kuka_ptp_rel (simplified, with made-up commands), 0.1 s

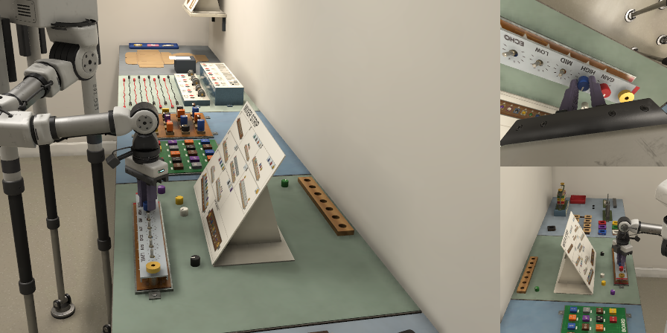R joints 81 75 -94 125 -104 95 142, 610 -115 63, 0 0 -100, -99 15 0, 21. Torso joints 673. Base. Camera 1445 -987 670, -48 79 -39, 84 54 4

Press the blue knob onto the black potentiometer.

PTP_REL {A1 0.00, A2 -0.14, A3 -0.32, A4 -0.15, A5 -0.29, A6 -0.19, A7 -0.09}
GRIP(0.0)
